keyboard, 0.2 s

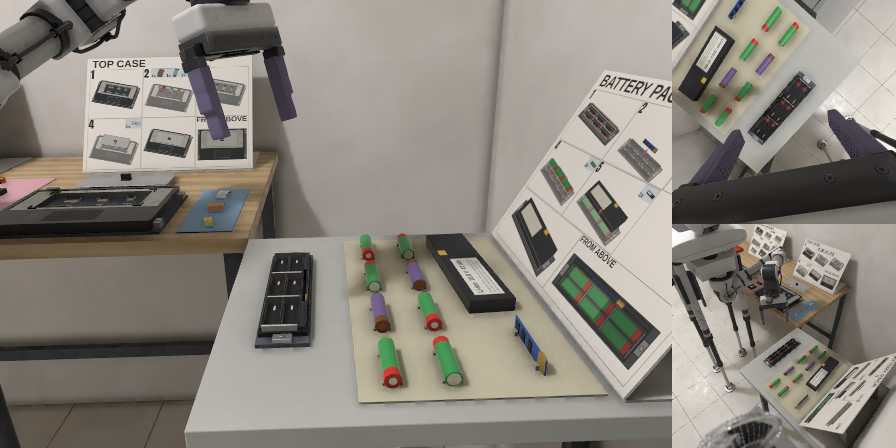R -94 101 611, 24 96 -14, -57 3 -82, 102. Camera 340, -1 35 93, 100 2 0

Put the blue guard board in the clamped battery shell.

> d44 f25 s17 k2 q5 l3
